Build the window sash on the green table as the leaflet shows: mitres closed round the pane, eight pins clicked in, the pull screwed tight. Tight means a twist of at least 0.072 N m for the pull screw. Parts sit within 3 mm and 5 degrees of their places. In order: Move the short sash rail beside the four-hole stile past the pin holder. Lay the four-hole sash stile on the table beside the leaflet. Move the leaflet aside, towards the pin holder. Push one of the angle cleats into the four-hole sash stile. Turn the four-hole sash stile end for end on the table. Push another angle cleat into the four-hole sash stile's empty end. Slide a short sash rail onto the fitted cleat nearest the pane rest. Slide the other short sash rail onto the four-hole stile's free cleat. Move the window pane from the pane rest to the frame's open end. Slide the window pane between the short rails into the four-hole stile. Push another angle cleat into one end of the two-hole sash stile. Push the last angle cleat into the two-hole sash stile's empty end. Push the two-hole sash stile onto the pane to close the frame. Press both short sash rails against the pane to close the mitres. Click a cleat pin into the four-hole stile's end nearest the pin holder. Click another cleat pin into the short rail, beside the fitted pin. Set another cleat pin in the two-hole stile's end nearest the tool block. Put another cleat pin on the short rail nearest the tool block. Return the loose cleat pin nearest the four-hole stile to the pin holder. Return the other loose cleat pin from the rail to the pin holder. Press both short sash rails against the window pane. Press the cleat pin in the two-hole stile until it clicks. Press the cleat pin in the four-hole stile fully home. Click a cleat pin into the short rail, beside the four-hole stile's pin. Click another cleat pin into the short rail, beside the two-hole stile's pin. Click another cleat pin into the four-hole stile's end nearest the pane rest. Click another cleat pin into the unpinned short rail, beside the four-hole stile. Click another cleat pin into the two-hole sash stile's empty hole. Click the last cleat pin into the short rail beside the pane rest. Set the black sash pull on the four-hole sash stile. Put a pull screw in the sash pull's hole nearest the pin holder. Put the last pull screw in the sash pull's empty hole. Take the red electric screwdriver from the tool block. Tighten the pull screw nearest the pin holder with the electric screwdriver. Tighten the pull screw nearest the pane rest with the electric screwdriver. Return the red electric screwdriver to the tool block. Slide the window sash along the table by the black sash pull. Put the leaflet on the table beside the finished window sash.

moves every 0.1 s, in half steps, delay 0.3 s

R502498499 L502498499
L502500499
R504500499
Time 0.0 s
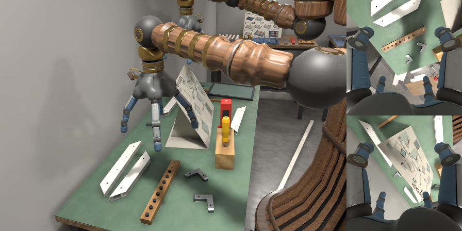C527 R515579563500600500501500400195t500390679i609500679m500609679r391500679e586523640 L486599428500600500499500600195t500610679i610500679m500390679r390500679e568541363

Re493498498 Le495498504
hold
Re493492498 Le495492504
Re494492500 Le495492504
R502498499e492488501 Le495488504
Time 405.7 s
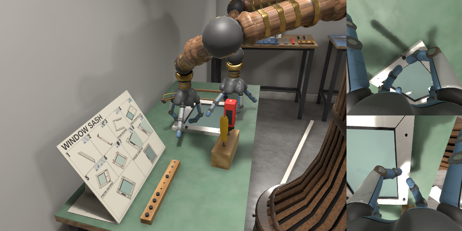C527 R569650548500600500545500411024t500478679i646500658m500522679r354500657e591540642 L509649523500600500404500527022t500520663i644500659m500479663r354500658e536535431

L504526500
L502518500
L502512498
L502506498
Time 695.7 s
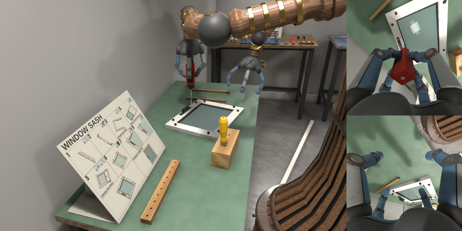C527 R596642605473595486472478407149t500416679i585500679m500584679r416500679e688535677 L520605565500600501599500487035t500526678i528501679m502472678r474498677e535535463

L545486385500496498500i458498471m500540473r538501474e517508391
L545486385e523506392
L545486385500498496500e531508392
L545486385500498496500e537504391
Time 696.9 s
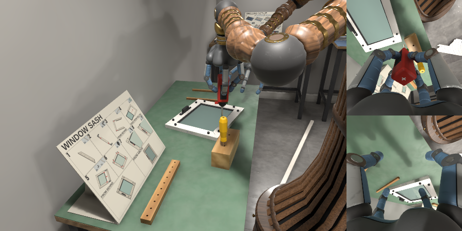C527 R596642605473595486472478407149t500416679i585500679m500584679r416500679e688535677 L548596490500600506600500493035t500526678i527499679m499472678r473500678e557539386

L503508492
hold
hold
hold
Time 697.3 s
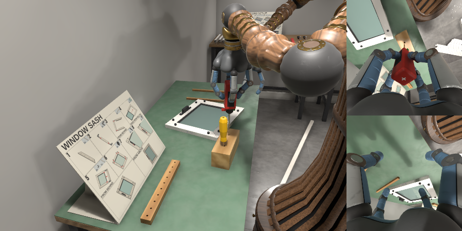C527 R596642604473595486472478407149t500416679i585500679m500584679r416500679e688535677 L552599480501600506600499493035t500526678i527500679m500472678r473500678e568541374

L504498498
hold
hold
hold
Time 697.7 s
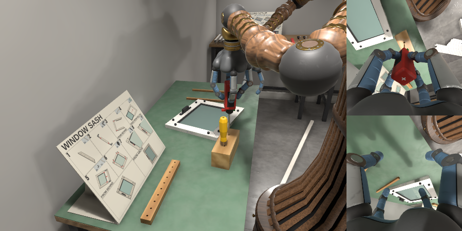C527 R596642605473595486472478407149t500416679i585500679m500584679r416500679e688535677 L552599480501600505600499493035t500526678i527500679m500472678r473500678e568541374

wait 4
L504504508496512500500
L505510516494524500500
L505514514496520502500
L504514506498510502500
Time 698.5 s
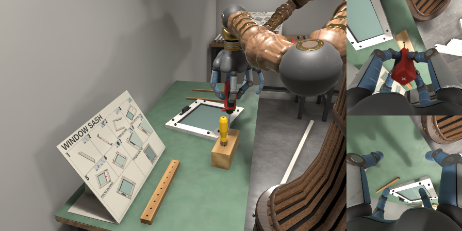C527 R596642605473595486472478407149t500416679i585500679m500584679r416500679e688535677 L552599480501600505600499493035t500526678i527500679m500472678r473500678e568541374

L504514502498504500500
L502512498
L502514498
L502512498
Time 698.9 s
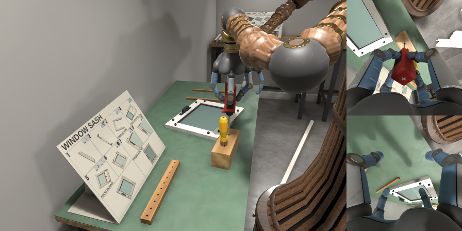C527 R595642605473595486472478407149t500416679i585500679m500584679r416500679e688535677 L552603483501600502598499480035t500526678i527500679m500472678r473500678e564541378

L502506498
hold
hold
hold
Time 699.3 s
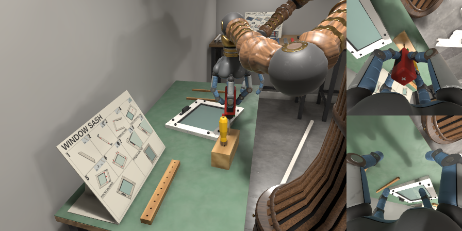C527 R596642605473595486472478407149t500416679i585500679m500584679r416500679e688535677 L552606483501600501598499480035t500526678i527500679m500472678r473500678e564543379

L502518498
L502540498e506516500
L502546498e508518499
L502538500e506518502
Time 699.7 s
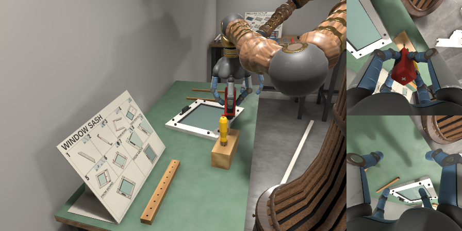C527 R596642605473595486472478407149t500416679i585500679m500584679r416500679e688535677 L552607483501600501598499480035t500526678i527500679m500472678r473500678e564543379

L502528500e506518500
L502520498e504512500
L504508498e502504500
hold
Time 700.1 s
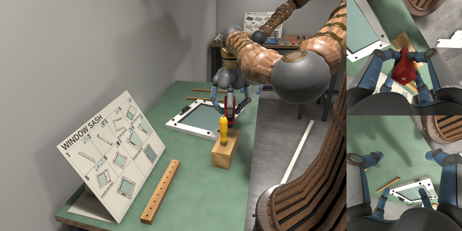C527 R596642605473595486472478407149t500416679i585500679m500584679r416500679e688535677 L552617483501600501598499480035t500526678i527500679m500472678r473500678e566547379

L502498500
hold
Lt500479489i467499480m501532481r530499483
L502498498t500493497i488500495m500512495r511500495
Lt500501500i501500500m500499500r499500500
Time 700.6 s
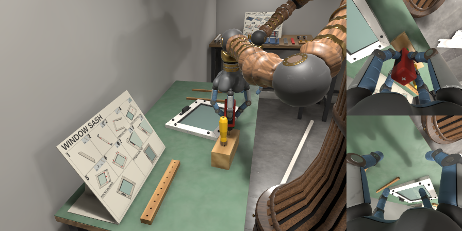C527 R596642605473595486472478407149t500416679i585500679m500584679r416500679e688535677 L552619483501600501598499480035t500526678i527500679m500472678r473500678e567549379

Lm500499500
Lt500501499i501500499m500499499r499500499
Lt500502499i501500499m500499499r499500499
Lt500506500i506500500m500495500r495500500
Lt500510501i511500500m500491500r490500501
Lt500507501i508500500m500493500r492500501
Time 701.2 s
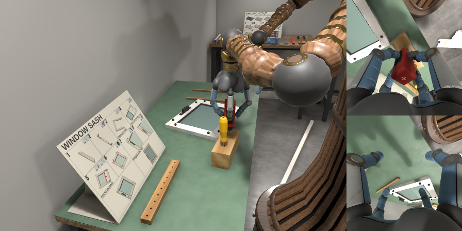C527 R596642605473595486472478407149t500416679i585500679m500584679r416500679e688535677 L552619483501600501598499480041t500529678i530500679m500469679r470500678e567548379

hold
Lt500501500
hold
L502496498
